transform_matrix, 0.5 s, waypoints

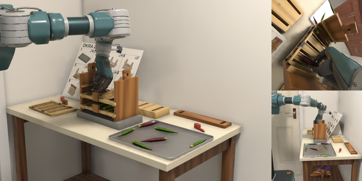R 511 -41 910, -28 43 -86, -17 -90 -40, 9, tips 15 33 125, 24 57 126, 6 57 125, -10 42 58, -22 41 52. Base. Camera -656 -1294 1342, 72 64 -25, 66 -75 0
matrix: 0.946 -0.167 -0.279 0.511 -0.032 -0.903 0.429 -0.041 -0.323 -0.397 -0.859 0.910; gripper: 0.009; thumb: 0.015 0.033 0.125; index: 0.024 0.057 0.126; middle: 0.006 0.057 0.125; ring: -0.010 0.042 0.058; little: -0.022 0.041 0.052
base: 0.000 0.000 0.000

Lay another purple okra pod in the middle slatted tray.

matrix: 0.945 -0.167 -0.280 0.512 -0.032 -0.903 0.429 -0.041 -0.324 -0.397 -0.859 0.912; gripper: 0.015; thumb: 0.014 0.029 0.125; index: 0.024 0.060 0.126; middle: 0.006 0.060 0.125; ring: -0.010 0.042 0.057; little: -0.021 0.040 0.053
